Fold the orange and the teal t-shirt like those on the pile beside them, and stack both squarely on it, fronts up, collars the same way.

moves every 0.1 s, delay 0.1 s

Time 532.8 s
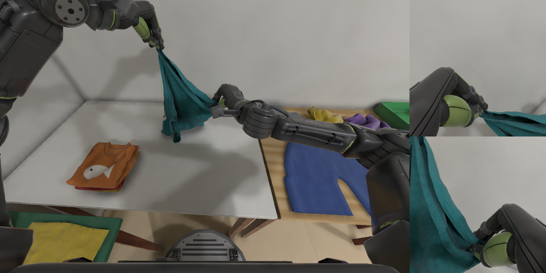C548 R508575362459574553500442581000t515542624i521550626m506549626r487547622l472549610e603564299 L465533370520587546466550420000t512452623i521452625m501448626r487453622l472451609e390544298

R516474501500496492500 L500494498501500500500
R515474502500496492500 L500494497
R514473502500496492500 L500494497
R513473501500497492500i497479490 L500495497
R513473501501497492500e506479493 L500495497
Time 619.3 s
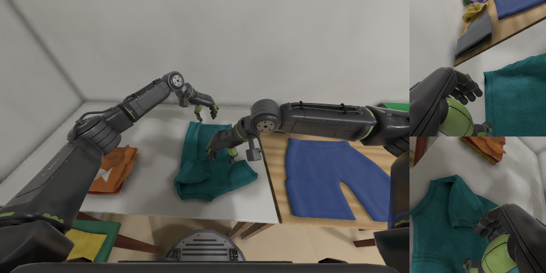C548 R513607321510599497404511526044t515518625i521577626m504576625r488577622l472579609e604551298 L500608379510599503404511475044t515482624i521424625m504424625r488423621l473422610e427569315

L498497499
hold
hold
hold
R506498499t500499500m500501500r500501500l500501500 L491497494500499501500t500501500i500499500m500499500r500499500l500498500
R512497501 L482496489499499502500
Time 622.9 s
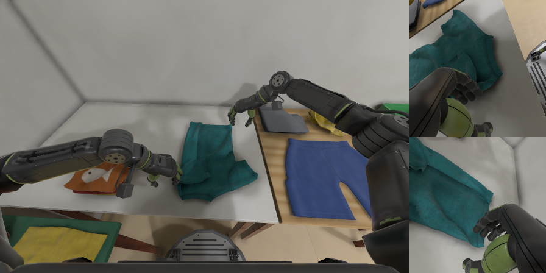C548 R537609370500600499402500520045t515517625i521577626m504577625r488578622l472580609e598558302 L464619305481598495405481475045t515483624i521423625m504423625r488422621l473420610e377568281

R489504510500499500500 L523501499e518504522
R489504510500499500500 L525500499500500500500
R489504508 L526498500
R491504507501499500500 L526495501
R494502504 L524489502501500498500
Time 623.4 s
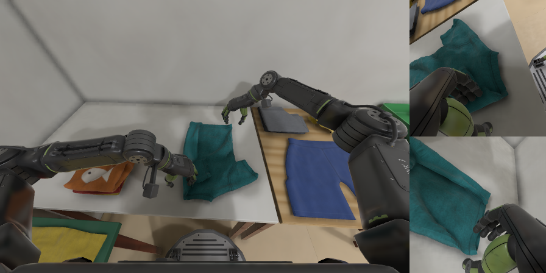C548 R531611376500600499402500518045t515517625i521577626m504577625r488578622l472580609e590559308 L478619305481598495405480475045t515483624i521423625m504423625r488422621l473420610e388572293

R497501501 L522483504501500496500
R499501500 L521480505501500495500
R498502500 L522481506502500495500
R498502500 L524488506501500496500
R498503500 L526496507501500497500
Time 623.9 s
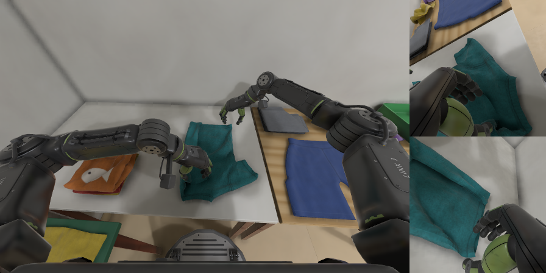C548 R529613377500600500402500518045t515517625i521577626m504577625r488578622l472580609e587560309 L491611309488599497404488474045t515483624i521423625m504423625r488422621l473420610e397571301

R498503500 L528499508501500497500
R498503500 L529499508501500497500
R499502500 L529499508501500497500
R499502500 L530499508501500497500
R498503500 L530499507501500497500
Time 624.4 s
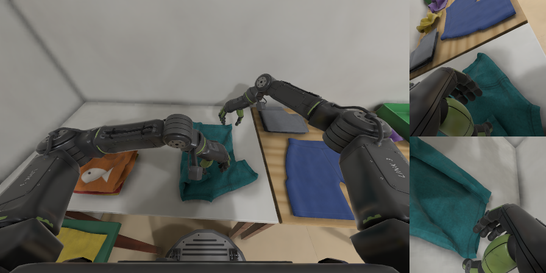C548 R528615378500600500402500518045t515517625i521577626m504577625r488578622l472580609e586561309 L507610313493600498404493474045t515483624i521423625m504423625r488422621l473420610e411573308

R498503499 L529499508501500497500
R499503499 L528499508501500497500
R500503499 L527499507501500497500
R499503499 L526499506501500497500
R499503499 L525499505501500497500e521499505
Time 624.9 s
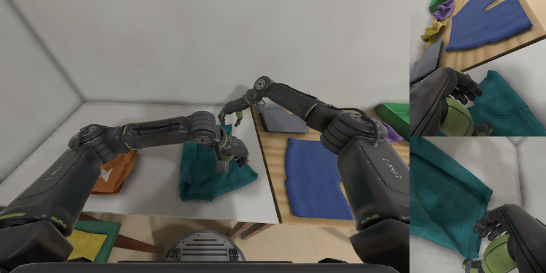C548 R528618378500600500402500518045t515517625i521577626m504577625r488578622l472580609e585562310 L523611318498600499403498474045t515483624i521423625m504423625r488422621l473420610e425575312

R499504499 L525502505
R499503499 L525504506
R499502499 L523509504
R500502499 L519512503
R499503499 L512512502
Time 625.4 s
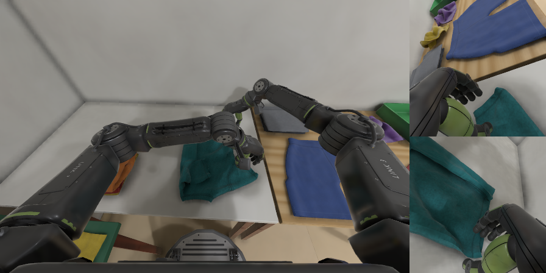C548 R528620378499600500402499518045t515517625i521577626m504577625r488578622l472580609e584563310 L537614321500600499403500474045t515483624i521423625m504423625r488422621l473420610e437576314

R499502499 L506512501
R499501498 L501515500
R499501498 L499515499
L499509499
hold
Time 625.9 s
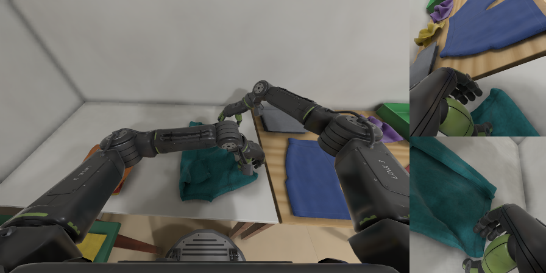C548 R528621378499600500402499518045t515517625i521577626m504577625r488578622l472580609e584564309 L539622322500600499403500474045t515483624i521423625m504423625r488422621l473420610e440580313

R499499499
hold
L499499499
hold
hold
L499499500
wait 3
R499501499 L499501499
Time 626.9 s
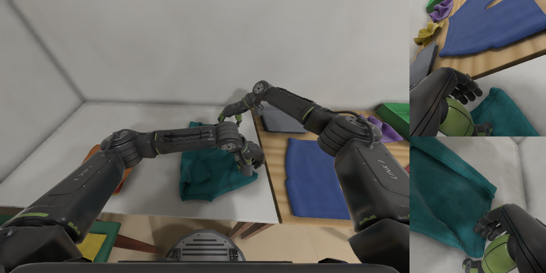C548 R528622378499600500402499518045t515517625i521577626m504577625r488578622l472580609e584565309 L539622322500600499403500474045t515483624i521423625m504423625r488422621l473420610e440581313

R499503498 L500503499
R499505498 L500505499
R500506498 L501505498
R500506498 L500505498
R499504498 L500504499
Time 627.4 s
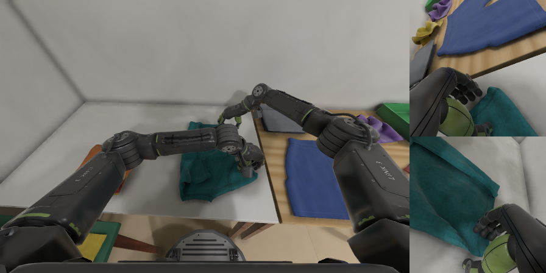C548 R527624378499600500402499518045t515517625i521577625m504577625r488578622l472580609e584566309 L540625322500600499403500474045t515483624i521423625m504423625r488422621l473420610e441582312

R499504498500500499500i500501500
hold
L499501499
Ri500502500m499501500
Rt500505499i500496500m500496500r500495500l500495500 Lt500495501i500505500m500505500r500505500l500503499
R499503499t500505500 L498501499t500495500
R498503499t500505500r500495500l500495500 L497501499i500505500m500505500r500505500l500503500
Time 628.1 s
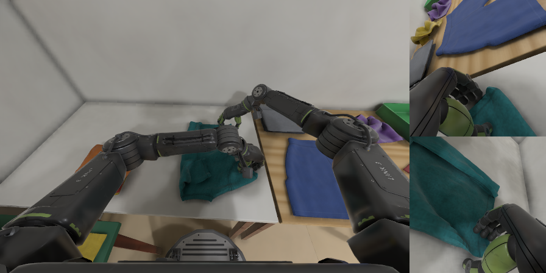C548 R527625378499600501402499518042t515519624i521575625m504575625r488575622l472577609e584566310 L540625322500600500403500474043t515483624i521425625m504425625r488425621l473422609e441582312

R499503499t500504500i500496500m500496500r500495500l500495500 L497501499t500495500i500505500m500505500r500505500l500506500
R499503499t500504500i500496500m500496500r500495500l500495500 L497501499t500496500i500505500m500505500r500505500
R498503499t500504500i500496500r500495500l500495500 L497501499t500496500i500505500m500505500r500505500
R498503499t500504500i500496500m500496500r500495500l501495500 L496501499t500495500i500505500m500505500r500505500l500505500
R499503499t500504500i500496501m500496501r500495500l501495500 L496501498i500505500m500505500r500505500l500505500
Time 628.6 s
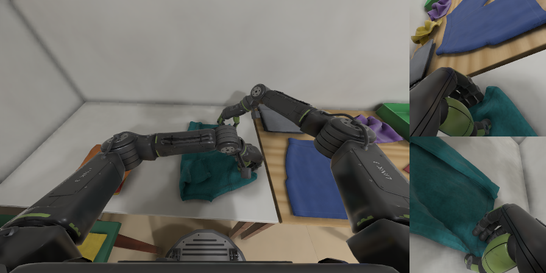C548 R526625378499600500402499518030t515525624i521570625m504569625r488568622l472570609e583567310 L539625322500600500403500474030t515478624i521433625m504433625r488432621l473428609e440582312

R499503499t500504500r500495500l500495500 Lt500496500i500505500m500505500r500505500l500505500
R499503499t499504500i500496500m500496500r500495500l500495500 L497501499t500495500i500505500m500505500r500505500l500505500
R499504499t499504500i500494500m500495500r500495500l500495500 L496501499t500495500i500505500m500505500r500505500l500505500
R498504499t500504500i500494500m500495500r500495500l500495500 L496501499t500495500i500505500m500505500r500505500l500505500
Rt500504500i500495500m500496500r500495500l500495500 L497501499t500495500i500506500m500505500r500505500l500505500
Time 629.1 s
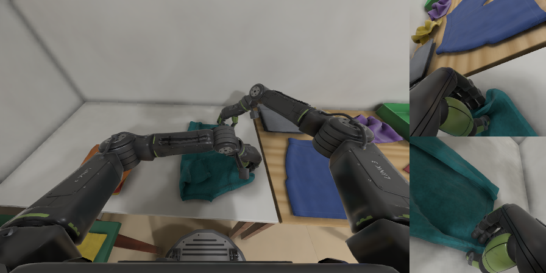C548 R525624378499600500402499518018t515530624i521564626m504563625r488560622l472562609e582567310 L538625321500600500403500474017t515472624i521440626m504440626r488440622l472437609e439582312

R499504499t500505500i500494500m500495500r500495500l500495500 L497501499t500495500i500506500m500506500r500505500l500505500
R499504499t500505500i500494500m500495500r500495500l500495500 L497501498t500495500i500506500m500506500r500505500l500505500
R499504499t500505500i500494500r500495500l500495500 L497501498t500494500i500506500m500506500r500505500l500505500
R499504499t500506500i501494500m500495500r500495500l500495500 L497501499t500494500i500506499m500506500r500505500l500505500
Rt500506499i501493499m500495500r500495500l500495500 Lt500494500i500506499m500506500r500505500l500505500
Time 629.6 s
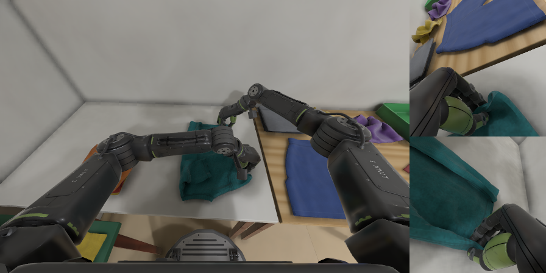C548 R523624379499600500402499518005t515536625i521556626m504556625r488553622l472554609e581567311 L537625321500600500403500474002t515466625i521448626m504449626r488447622l472444609e438583312

Rt500506499i500494499m500495500r500495500l500495500 Lt500493499r500505500l500505500
Rt500507500i500494499m500495500 L499502499t501490497i499506498m500504498l501505500
Rt500504500i500499500m500495500 Lt502475490i498513494m501508495
Rt500504499i500497499m500499500 Lt504463483i497520491m502512493
Rt501519493i499489496m500495498 Lt505461480i498523489m502512493
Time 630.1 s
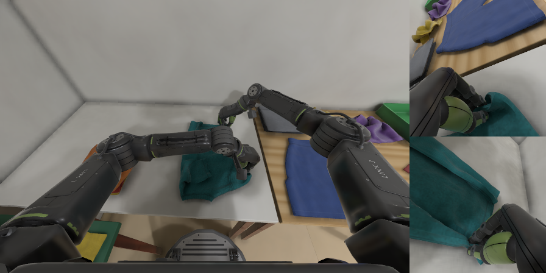C548 R523624379499600501402499518000t515538626i522552626m504550626r488547622l472549609e581567311 L536625321500600500403500474000t515464625i521449626m503451626r488453622l473451609e437583312

Rt503533486i498483493m501492496 Li498523489
Rt505542478i497478490m501489494
hold
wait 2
L499501499
R501501498 L498497500
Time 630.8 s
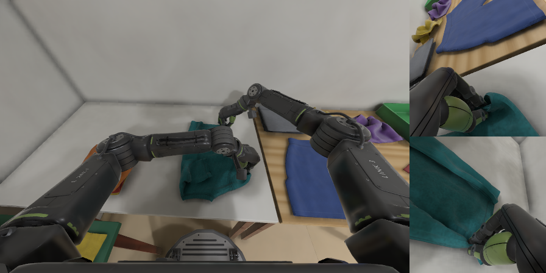C548 R523624379500600501402499518000t515539626i521551626m505550625r488547622l472549609e581566311 L536625321500600500403500474000t515463625i521449626m502453626r488453622l473451609e437583312

R500498498 L497494500
R500496499e499494502 L497491500501501500500
R499494499 L496489499
R498492499 L495488499500501500500
R497493499500500499500 L494488500500502500500
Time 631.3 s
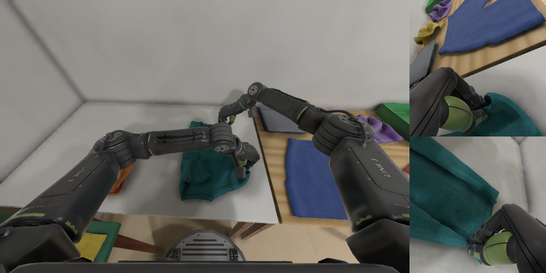C548 R523623378500600500402500518000t515539626i521551626m505550626r488547622l472549609e581565311 L535622321500600500403500475000t515463625i521449626m502453625r488453622l473451609e436581312

R497492499500500498500 L493488500500502499500
R496493499499500497500 L491488500500502499500
R495494500499500496500 L490489500500502499500
R494495500499500495500 L489489500500503498500
R494495499499500495500 L487490500500503498500e486493500
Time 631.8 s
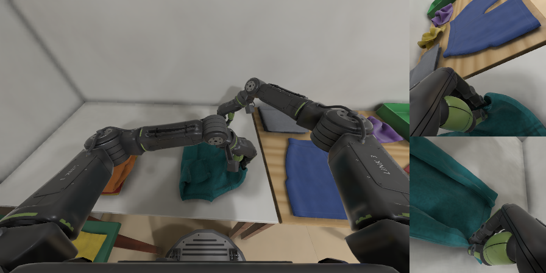C548 R522620378505600499402505518000t515539625i521551626m505550626r488547622l472549609e579562312 L531616321502600500402502479000t515462625i521449626m502453625r488453622l473451609e432578313

R494495499500500496500 L486491500501503499500
R494496499500500496500 L486492499501504498500
R494497500499500495500 L485492500500504497500
R493497500499500495500 L484493500500504498500
R493497499500500496500 L483495500500504498500
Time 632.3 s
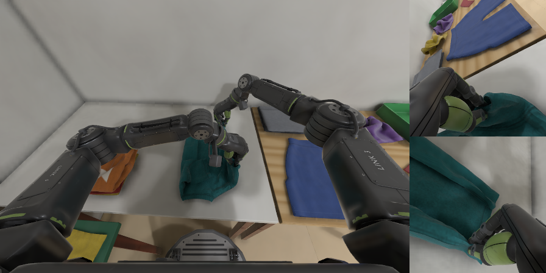C548 R519618379514599497403514518000t515539625i521551626m505550626r488547622l472549609e574559314 L523611322506600501401506486000t515462625i521449626m502453625r488453622l473451609e423576312

R494499499500500496500 L483497500500504497500
R494499499499499495500 L483499500500504497500
R494499499499499495500 L483500500501504497500
R494500500499499496500 L484501500501504496500
R494501500499499496500 L484501500500504496500
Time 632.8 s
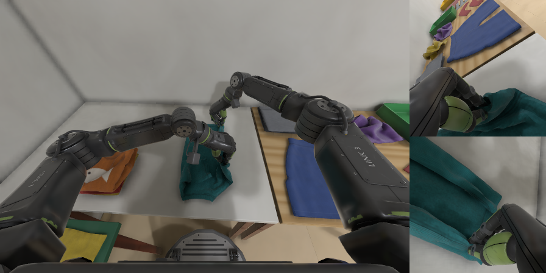C548 R516618379522597496404523517000t515539625i521551626m505550626r488547622l472549609e568557315 L514611322511599501401511494000t515462625i521449626m502453625r488453622l473451609e414577308

R494501499500499496500 L484502501500504497500
R494501499500499496500 L486503501500504497500
R495501499500499496500 L487505500500503497500
R494502498499500496500 L487506500500503498500
R494502498499500496500 L488506500500503498500
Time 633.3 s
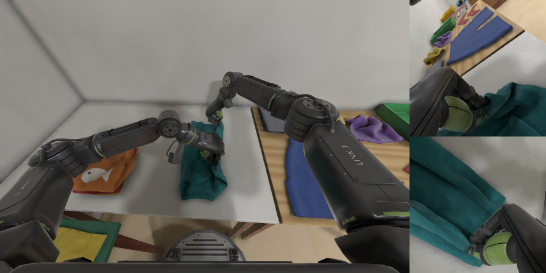C548 R513620379530595496406530515000t515539625i522551626m505550626r488547622l472549609e561557317 L507613323518598500402518501000t515462625i521449626m502453625r488453622l473451609e405579303

R495503499500499496500 L490506501500503498500
R496502499500499497500 L491507500500502498500
R497502499500500497500 L492507500500502497500
R497502499500500497500 L493507500500503497500
R498501499500499498500 L494507499500503498500
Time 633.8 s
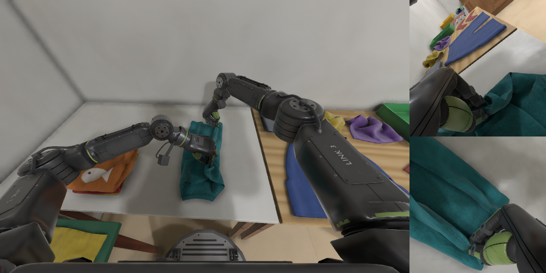C548 R511621379536593495408537514000t515540625i522551626m505550626r488547622l472549609e554557317 L501617324523597499403523506000t515462625i521449626m502453625r488453622l473451609e400582298

R499501499500499498500 L495506500500502498500
L498504500
hold
hold
R501498499500500500500
hold
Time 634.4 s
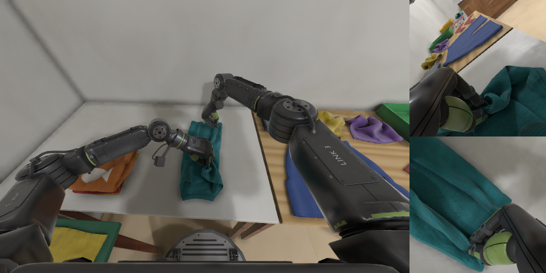C548 R510622379538592495409539513000t515540625i522551626m505550626r488547622l472549609e550558317 L500620324525597498403525508000t515462625i521449626m502453625r488453622l473451609e399584296

R500499498 L502498498
hold
L502499499
hold
hold
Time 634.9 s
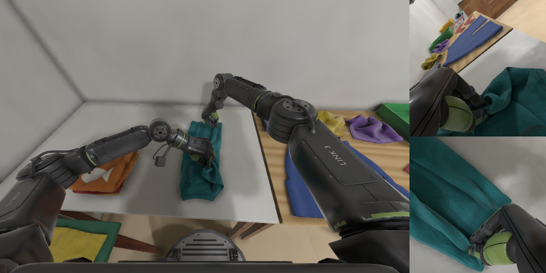C548 R510622379538592495409539513000t515540625i522551626m505550626r488547622l472549609e550558317 L500619324525597498403525508000t515462625i521449626m502453625r488453622l473451609e399584296

hold
R500498499500500501500t504535482i498482491m499493495r499503500l500503500 L499499499500500501500t504467483i498519491m503507495r499497500l499497501
R499498499500500502500t502513493i499500499m499506499r499511501l498513502 L499498499500500502500t501488494i499502498m501494499r499490501l497489502
R498498498500500503500t500487499i500517500m499517501r499522502l499524501 L499498499500499503500t500512500i500484501m500476502r499476501l498478501
R499497498501500503500t501476500i500521500m500521501r500522500l501525500 L499498498500499503500t499522500i500476499m499475501r500475501l500474499
R499497499501500503500t501471501i500520499m500517500r501515499 L498498498501499503500t500525501i500475499m500480500r501484499l502481498
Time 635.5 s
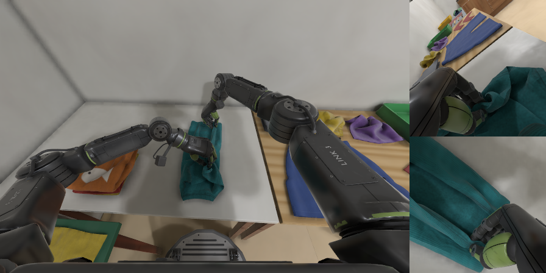C548 R510622379536593495408536513007t515539623i521560626m504560625r487562623l470565611e551558317 L500619324522598498403522507008t515464623i521442626m503439626r487438623l470436611e399584297

R499497499501500503500t500483500i500513499m500512499r501508498 L498498499501499503500t500515500i500486499m501489498r501491499
R499498498500500503500t500495500i500505499r500507499l501504499 L498498499500499503500t500504500i500496500r500495499l501496499
R499498499500500503500 L499498499500499503500m500498499r500496500
R499498499500500503500r500503500 L499498499500499503500l500499500
R499498498501500503500 L499498498500499503500e500493503
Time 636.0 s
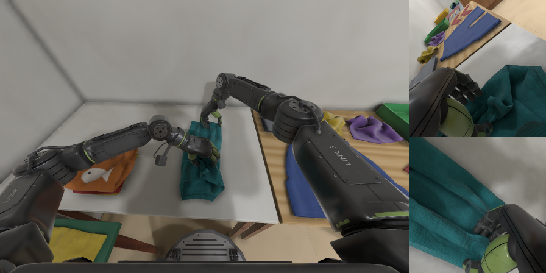C548 R508621379530595496406531513045t515517625i521576625m504576625r487576621l473579609e553558317 L498619324516599499401516506044t515483624i521423626m504424625r487423622l472421609e399582297

R499498498501500503500 L499498498500500503500
R499498499 L499497499500499503500
R499498499500500503500 L499498499500499503500
R498498498500500503500 L498498499501499503500
R500498498501500504500 L499499499501499504500
